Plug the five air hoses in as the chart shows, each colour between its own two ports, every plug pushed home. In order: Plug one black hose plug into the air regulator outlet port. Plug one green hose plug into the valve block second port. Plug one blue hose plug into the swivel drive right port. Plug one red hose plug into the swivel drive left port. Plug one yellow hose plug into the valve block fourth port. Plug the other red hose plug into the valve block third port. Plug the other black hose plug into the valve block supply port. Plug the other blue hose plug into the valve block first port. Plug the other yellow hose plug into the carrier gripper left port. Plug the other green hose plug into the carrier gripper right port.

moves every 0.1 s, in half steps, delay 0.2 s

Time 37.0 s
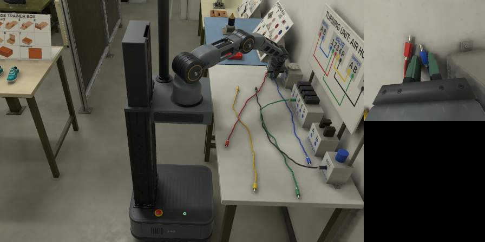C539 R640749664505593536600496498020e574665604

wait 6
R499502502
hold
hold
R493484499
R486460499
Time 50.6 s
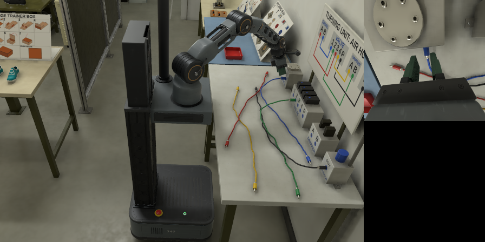C539 R644729643535594503506501400027e565640600

R485502531499462504500
R483500530499462504500
R485500531499462504500
R485500531497464503500
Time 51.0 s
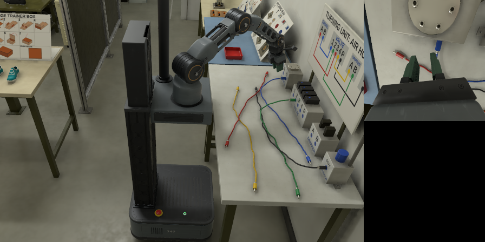C539 R641728649530595512534501406027e564639601

R483500530496462505500
R483500530496462505500
R485500531497464503500
R485500531497464503500
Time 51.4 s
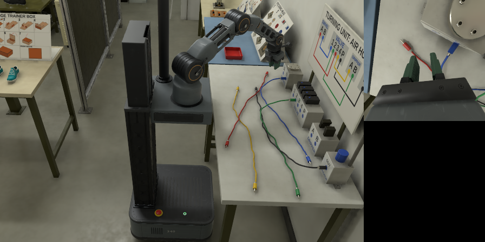C539 R637728656523596518560500420027e564641603

R484502529497462503500
R485516524497464503500
R488532521499466502500
R494540513499472502500
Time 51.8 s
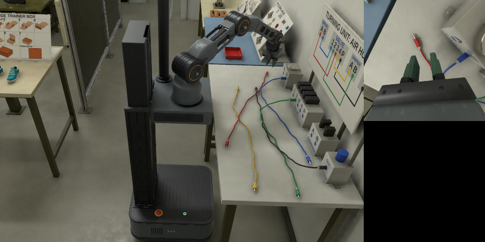C539 R633728663515597521580500440027e564644605

R496542505500482500500
R497528500500490500500
hold
hold
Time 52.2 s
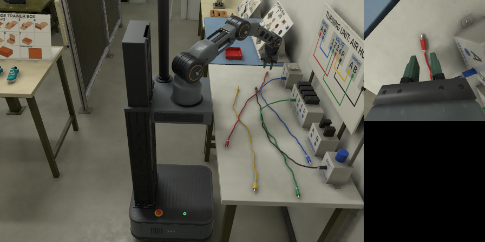C539 R631736666510597522591501458027e566651607

hold
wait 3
R502498501
hold
R500500500
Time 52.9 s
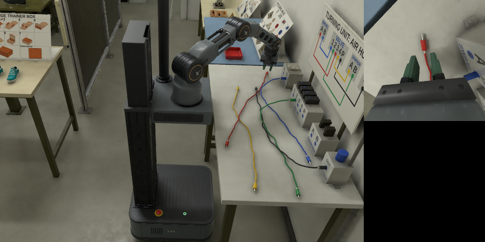C539 R631737666509597522591501460027e566651607

hold
hold
R503512505500502500500
R505528512500504500500
R506542515500504500500
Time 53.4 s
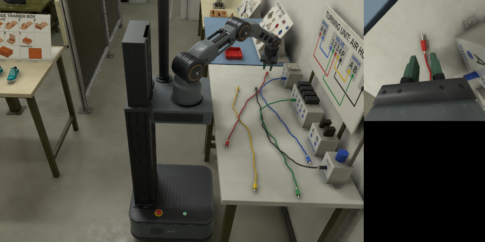C539 R631737666509597522591501459027e566652608

R504546514
R502542507500502500500
R500532503
R502516501
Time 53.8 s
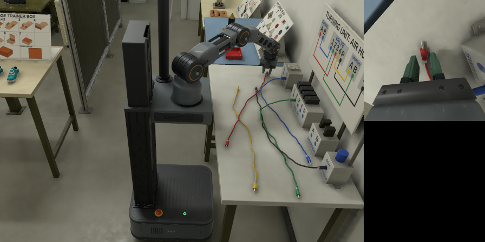C539 R632747669509597522590501457027e568660610

hold
hold
R500498500501500498472
hold
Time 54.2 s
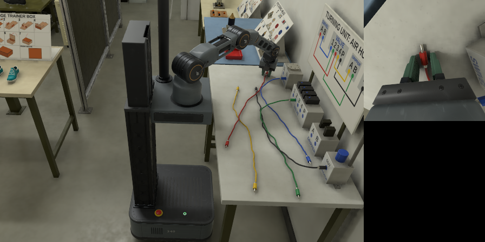C539 R633750669510597522590501457027e568663611

hold
hold
hold
hold
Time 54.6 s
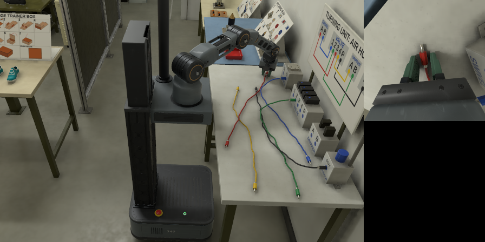C539 R633750670510597522590501457023e568663610

hold
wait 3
R498480499
R498454499
R501424498500506500500
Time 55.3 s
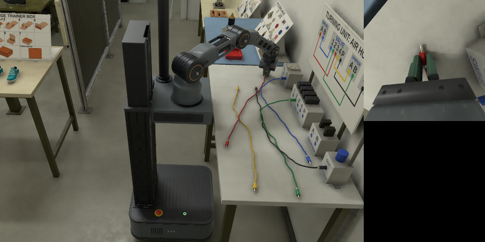C539 R633750669510597522590501457013e568663610

R501412496500514500500
R499432492500524500500
R499464486500534500500
R500486484500538500500
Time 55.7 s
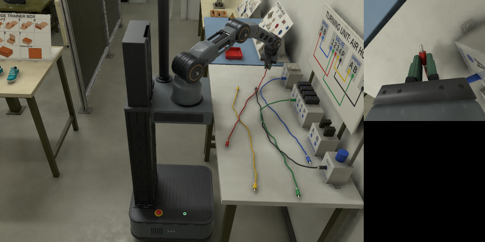C539 R633735669512597522588500452013e566653609

R500496484500538500500
R497500485499536502500
R499500486500536500500
R498500483500538500500
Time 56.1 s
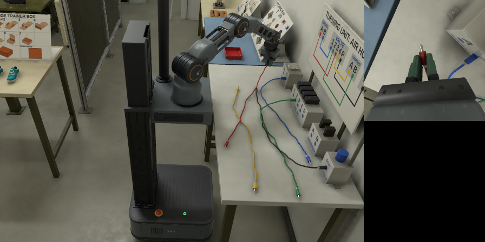C539 R632730666517597518571501430013e564647608

R498500483500538500500
R499500486500538500500
R499500486500538500500
R498500483497538500500
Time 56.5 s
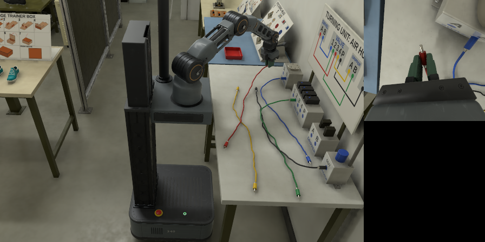C539 R632730662521597513548501413013e563644607

R498500483497536500500
R497500485500538500500
R500504484500536500500
R519526487500528500500
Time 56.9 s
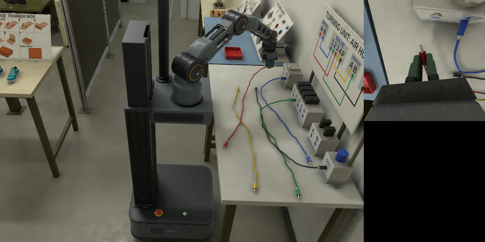C539 R632730659524597505521500402013e562643607

R538548492500518500500
R545544496
R539522496501502498500
R523506498
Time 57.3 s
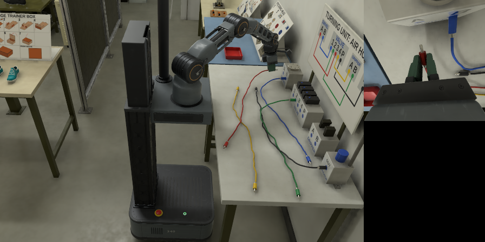C539 R636736656524597499500500400013e565649608

hold
hold
hold
hold
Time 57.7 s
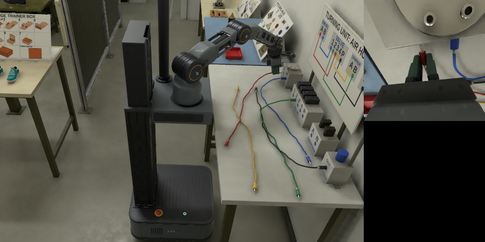C539 R641739656525597500499500400013e568656608

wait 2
R508500499
R514500499
R514500499
R514500499
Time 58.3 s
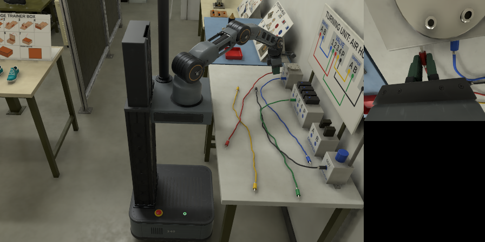C539 R642739656525597500499500400013e568656608

R514500499
R513500500
R516500500
R517500501
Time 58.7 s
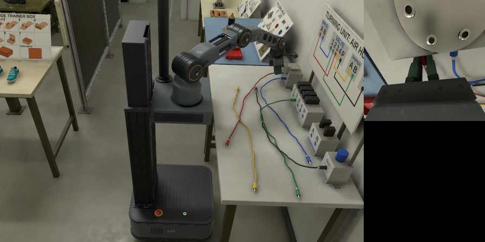C539 R645739656524597500499500400013e569660608

R517498501
R520500501501500498500
R523500501
R526500500
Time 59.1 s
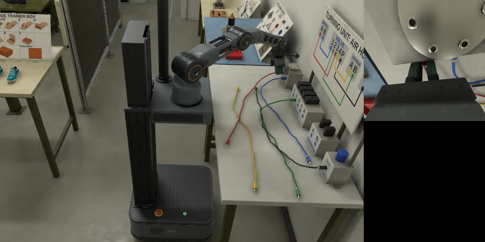C539 R646739656523597499499500400013e570664608

R518500500
R518500500501500496500
hold
hold
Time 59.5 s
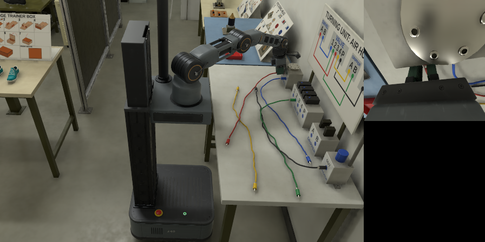C539 R648739656522597499499499400013e571667608

R508500499
R500500500
R497500500
hold
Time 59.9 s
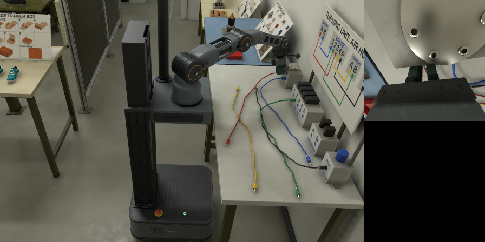C539 R648739656523597500499500400013e571666608

R498498499
R497498500
R497498500500500500514
hold
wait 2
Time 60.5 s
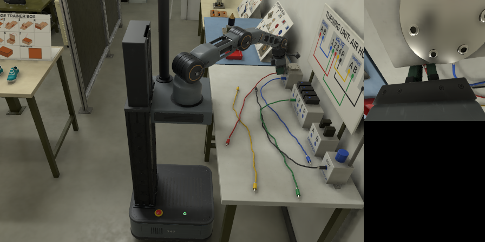C539 R648739656524597500499500400013e571663608

hold
hold
R500498500
R496480499
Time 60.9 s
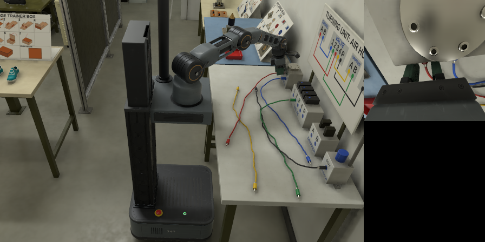C539 R647739656524597500499500400027e570663608

R490462497
R474450491500492500500
R457450483500482500500
R446468474500472500500
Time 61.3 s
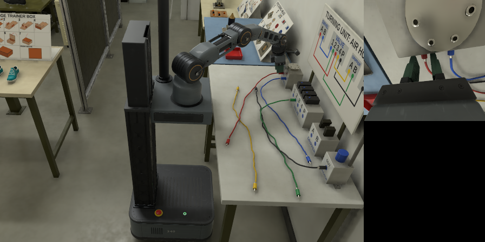C539 R645734656524597500500500400027e569659608

R441490467500466500500
R441500465500464500500
R438500465500464500500
R438500465500464500500
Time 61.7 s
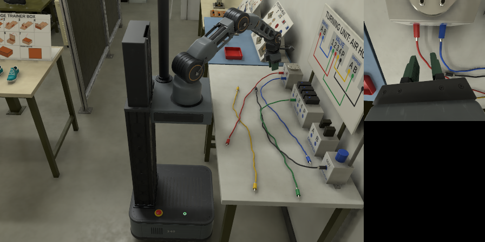C539 R635728651524597505518501402027e563639603

R440500466500464500500
R440500466500464500500
R437500466500464500500
R437500466500464500500
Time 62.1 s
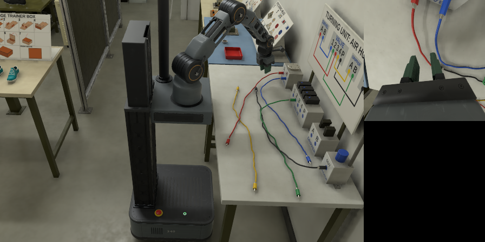C539 R620728642523597513548501412027e556627597

R440500466500462500500
R440500466500462500500
R438500465500464500500
R437500466500464500500
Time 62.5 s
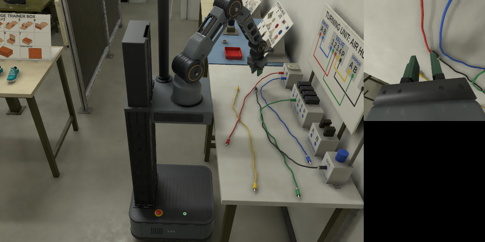C539 R606727634519596519571500429027e549619591

R439500468500464500500
R440500466500462500500
R440504466500462500500
R449518471500464500500
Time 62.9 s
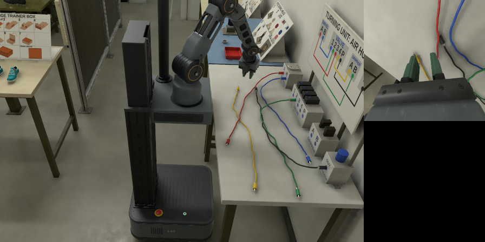C539 R593727626513596524587500452027e543613586

R461534478499468502500
R476542488499476502500
R489538494500482500500
R497522497
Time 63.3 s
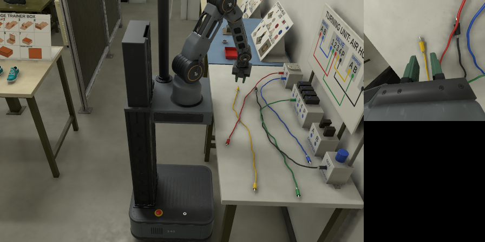C539 R582732620507596526597500475027e541611583

R500508500
hold
hold
R502512507503502500500
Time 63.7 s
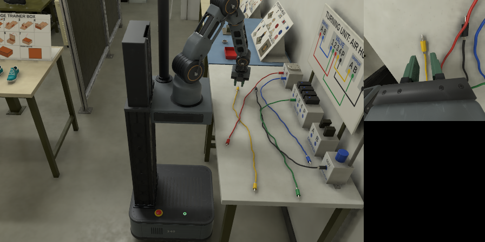C539 R582737620505596527598500480027e545613585

R501526514506506499500
R502538517506506499500
R503546515507506498500
R502540510
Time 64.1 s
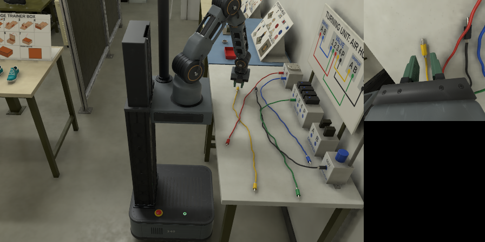C539 R582741622506596529597500478027e547615587

R502530501
R500514500
R500504500
R500500500
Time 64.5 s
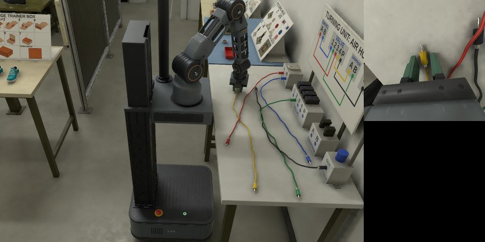C539 R582749623507595531597500476027e553621591

R500500500500502500472
hold
R500500500500500500500
hold
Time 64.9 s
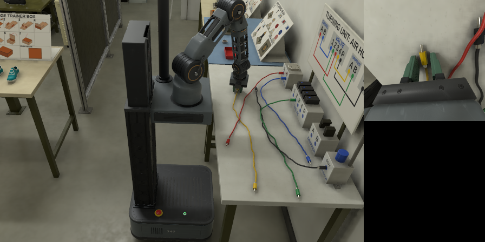C539 R582749624508595531597500475027e553622592

hold
hold
hold
hold
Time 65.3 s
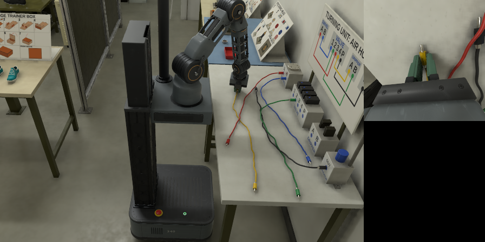C539 R582749624508595531597500475013e553622592

R500480500
R501456498
R505432494500504500500
R513420485500510500500
R527434468499522502500
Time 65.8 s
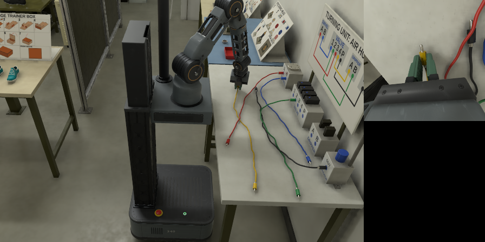C539 R582742623508595531597500475013e550618590

R539460452499532502500
R547482446499536502500
R547494443497536500500
R544500443497536500500
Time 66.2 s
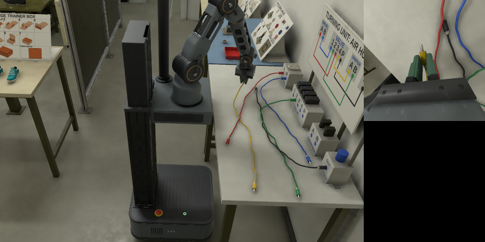C539 R589730616513595529591501458013e542611581

R544502443499536502500
R544502443499536502500
R544502443497538500500
R544500446498536499500
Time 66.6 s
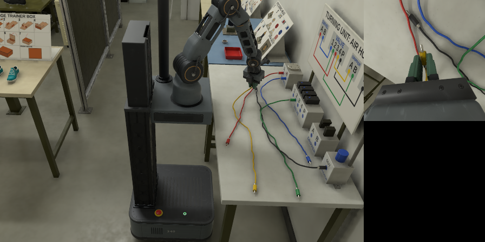C539 R600730603519595524575501434013e545611576

R544500443498536499500
R544500443499536502500
R543500445499536502500
R544500443499536502500
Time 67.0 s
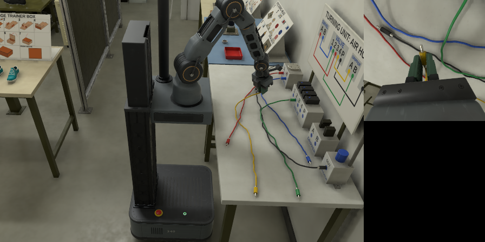C539 R610730591525595516554500416013e548612572

R544500443499536502500
R543500445499536502500
R541502443499536502500
R544500443499536502500
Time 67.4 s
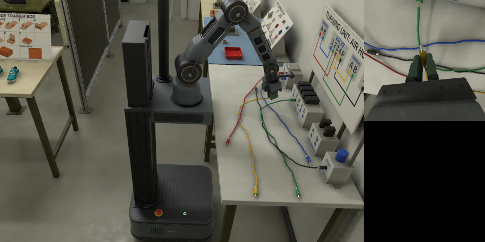C539 R620730579527596509529501404013e553615568

R544506446499534502500
R551528459498526499500
R557548477498516499500
R552540491
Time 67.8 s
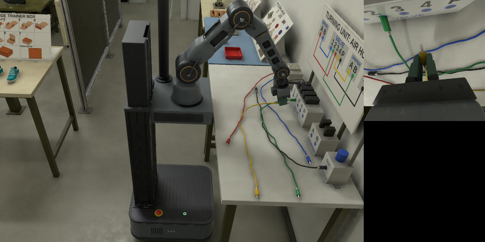C539 R630731567527596501503501400013e558618564

R541522497
R521506499
hold
hold
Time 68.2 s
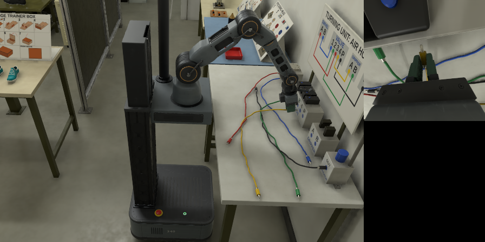C539 R640739565527596499498500400013e568628564

hold
R507500501
R514500501
R516500500
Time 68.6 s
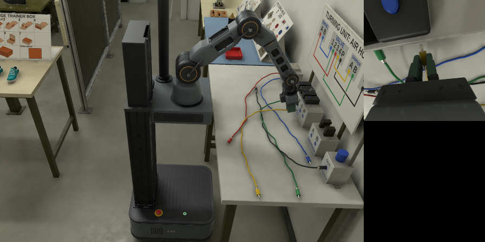C539 R640739565527596500499500400013e568628564

R514498499
R511500499
R513500500
R516500500501500498500
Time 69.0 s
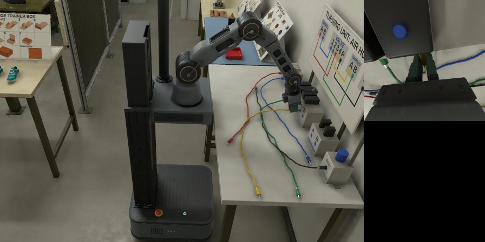C539 R643739565527596500499500400013e570630564

R518500500
R517500501
R520498501
R523498501500500497500
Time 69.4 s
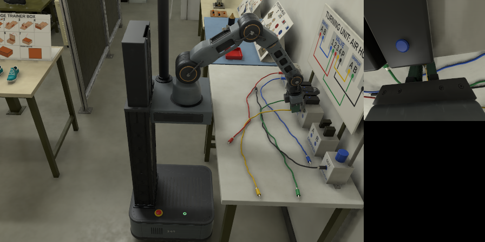C539 R645739565526596500498501400013e571631563

R526498500
R524498499
hold
hold
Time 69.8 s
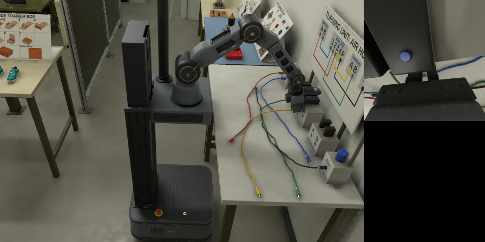C539 R646739565526597500498500400013e572632563

R507498501
R499498502
R497498500
R497498500
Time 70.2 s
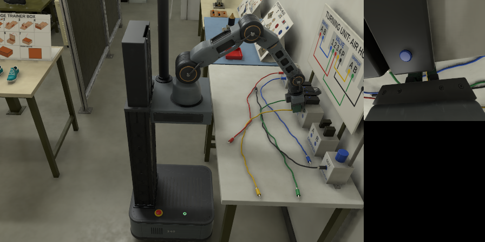C539 R646739565526596500498500400013e571632563

hold
hold
R497498500500500500515
hold
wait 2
